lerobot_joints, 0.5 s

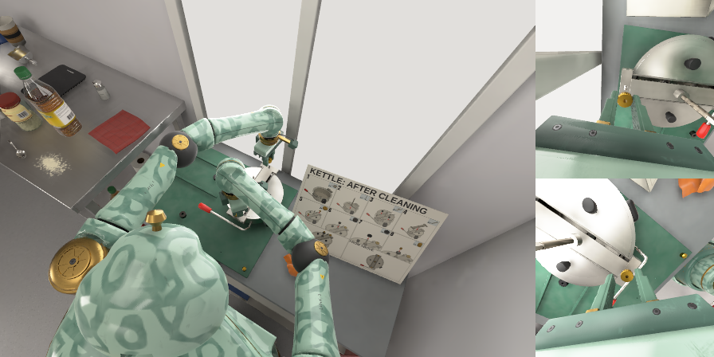R joints 75 -16 -73 71 106 -131 -11, 425 145 145, 3 -1 -100, -67 -74 -1, 35. L joints 102 11 -115 45 137 -90 141, 643 155 148, 1 0 -100, -99 10 -1, 24. Torso joints 307. Base. Camera 120 -118 966, 47 24 -85, 50 -87 2
{"right_j1.pos": 75.3, "right_j2.pos": -16.2, "right_j3.pos": -72.6, "right_j4.pos": 70.9, "right_j5.pos": 105.9, "right_j6.pos": -130.5, "right_j7.pos": -11.1, "right_grip.pos": 32, "left_j1.pos": 102.3, "left_j2.pos": 10.9, "left_j3.pos": -114.9, "left_j4.pos": 44.5, "left_j5.pos": 137.0, "left_j6.pos": -90.2, "left_j7.pos": 141.1, "left_grip.pos": 22, "t1.pos": 307.2, "forward.pos": 0.0, "left.pos": 0.0, "turn_left.pos": 0.0}

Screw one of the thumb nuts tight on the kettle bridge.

{"right_j1.pos": 75.4, "right_j2.pos": -16.3, "right_j3.pos": -72.6, "right_j4.pos": 70.7, "right_j5.pos": 105.9, "right_j6.pos": -130.5, "right_j7.pos": -11.2, "right_grip.pos": 32, "left_j1.pos": 100.0, "left_j2.pos": 10.1, "left_j3.pos": -114.9, "left_j4.pos": 43.8, "left_j5.pos": 135.1, "left_j6.pos": -88.0, "left_j7.pos": 140.5, "left_grip.pos": 0, "t1.pos": 307.2, "forward.pos": 0.0, "left.pos": 0.0, "turn_left.pos": 0.0}
